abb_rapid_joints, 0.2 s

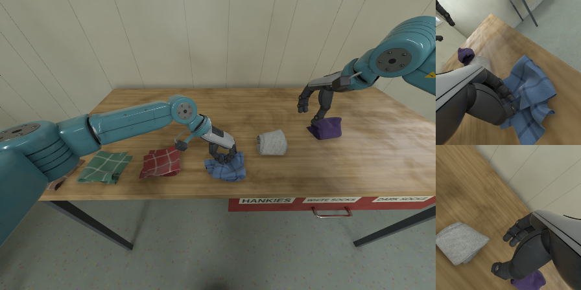R joints 111 58 -81 103 -106 72 -143, 606 -271 963, 0 0 -100, 98 18 1, 44, tips 15 17 124, 21 76 125, 4 77 125. L joints 95 21 -86 82 99 -55 -31, 550 -14 816, 0 -1 -100, -7 100 -1, 0, tips 17 -44 121, 20 -58 123, 4 -59 124. Torso joints 173. Base. Head 0 45. Camera 210 0 1227, 71 0 -71, 0 -100 0
T_ROB_R: MoveAbsJ [110.7,57.5,-80.9,102.6,-105.5,72.4,-143.3], vmax, fine, tool0;
T_ROB_R: g_MoveTo 44.0;
T_ROB_R: Set_thumb [14.8,17.4,124.3];
T_ROB_R: Set_index [21.3,76.0,125.4];
T_ROB_R: Set_middle [3.6,76.7,125.5];
T_ROB_L: MoveAbsJ [94.9,21.2,-86.3,82.4,99.4,-55.4,-31.2], vmax, fine, tool0;
T_ROB_L: g_MoveTo 0.0;
T_ROB_L: Set_thumb [16.6,-44.0,120.8];
T_ROB_L: Set_index [20.3,-58.2,123.3];
T_ROB_L: Set_middle [3.9,-59.1,123.5];
Set_torso [172.9];
Set_base [0.0,0.0,0.0];
Set_head [0.0,44.9];

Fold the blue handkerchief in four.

T_ROB_R: g_MoveTo 44.3;
T_ROB_R: Set_thumb [14.7,17.2,124.3];
T_ROB_R: Set_index [21.3,76.2,125.4];
T_ROB_R: Set_middle [3.5,76.6,125.5];
T_ROB_L: MoveAbsJ [94.8,21.5,-86.3,82.6,99.4,-55.5,-31.3], vmax, fine, tool0;
T_ROB_L: Set_thumb [19.6,-69.0,106.8];
T_ROB_L: Set_index [20.3,-39.7,115.3];
T_ROB_L: Set_middle [4.9,-50.3,119.5];
Set_base [0.0,0.1,0.0];
